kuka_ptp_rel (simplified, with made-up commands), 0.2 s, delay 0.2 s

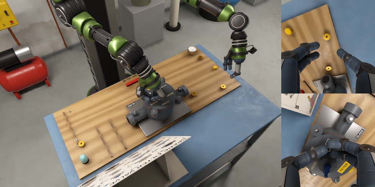R joints -16 14 76 13 -48 156, 613 -57 169, 9 -1 -100, -83 -55 -7, 0, tips 0 -9 129, 12 6 130, -12 10 131. L joints 18 28 51 33 -52 124, 664 359 146, 0 0 -100, 91 -41 0, 36, tips 0 27 146, 12 -26 146, -12 -25 146. Torso joints 839. Base. Camera 1060 -338 903, -54 28 -79, 52 86 -5

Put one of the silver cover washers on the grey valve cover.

R: PTP_REL {A1 -2.31, A2 5.41, A3 -10.10, A4 -0.20, A5 5.41, A6 0.70}
R: GRIP(0.0)
L: PTP_REL {A1 -0.01, A2 -0.06, A3 0.14, A4 -0.04, A5 -0.05, A6 0.05}
L: GRIP(36.1)
